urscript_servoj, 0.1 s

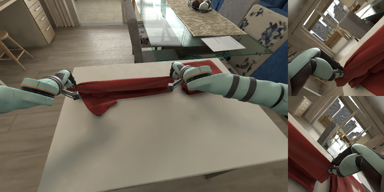R joints 66 67 -59 114 42 -72 96, 617 -213 108, 38 1 -92, 92 2 38, 0, tips 13 29 105, 18 41 105, 3 42 106. L joints 84 72 -82 116 40 -70 111, 609 219 107, 38 1 -93, -93 -1 -38, 0, tips 13 -29 105, 18 -42 105, 3 -42 106. Torso joints 174. Base. Head -8 38. Camera 190 -12 505, 63 -11 -77, -14 -99 3
servoj([1.1528, 1.1624, -1.0219, 1.9819, 0.7275, -1.2649, 1.6823]) # right
rq_move(255) # right
set_thumb([0.013, 0.029, 0.105]) # right
set_index([0.018, 0.041, 0.105]) # right
set_middle([0.003, 0.042, 0.106]) # right
servoj([1.4595, 1.2531, -1.4325, 2.0205, 0.7036, -1.2175, 1.9444]) # left
rq_move(255) # left
set_thumb([0.013, -0.029, 0.105]) # left
set_index([0.018, -0.042, 0.105]) # left
set_middle([0.003, -0.042, 0.106]) # left
set_torso([0.174])
set_base([0.000, 0.000, 0.0000])
set_head([-0.1393, 0.6649])

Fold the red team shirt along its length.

servoj([1.1138, 1.1643, -1.0218, 2.0153, 0.6793, -1.2771, 1.7162]) # right
set_thumb([0.019, 0.073, 0.077]) # right
set_index([0.015, 0.014, 0.088]) # right
set_middle([0.005, 0.026, 0.096]) # right
servoj([1.4230, 1.2555, -1.4320, 2.0540, 0.6568, -1.2429, 1.9876]) # left
set_thumb([0.019, -0.074, 0.077]) # left
set_index([0.014, -0.013, 0.087]) # left
set_middle([0.005, -0.026, 0.096]) # left
set_base([0.000, 0.000, 0.0002])
